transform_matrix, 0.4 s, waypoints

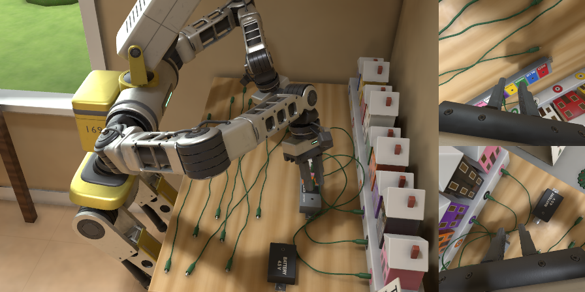R 498 -191 175, 24 -25 -94, -72 -69 0, 25. L 410 162 110, 34 10 -94, 63 71 31, 25. Base. Camera 417 -1077 951, -12 78 -61, 99 14 -2
right matrix: 0.651 -0.720 0.238 0.498 -0.675 -0.694 -0.251 -0.191 0.346 0.003 -0.938 0.175; gripper: 0.025
left matrix: -0.699 0.631 0.336 0.410 0.693 0.713 0.104 0.162 -0.174 0.306 -0.936 0.110; gripper: 0.025
base: 0.000 0.000 0.000

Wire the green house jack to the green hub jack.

right matrix: 0.350 -0.928 0.126 0.413 -0.871 -0.372 -0.322 -0.256 0.346 0.003 -0.938 0.154
left matrix: -0.481 0.866 0.139 0.377 0.857 0.431 0.282 0.222 0.184 0.255 -0.949 0.096
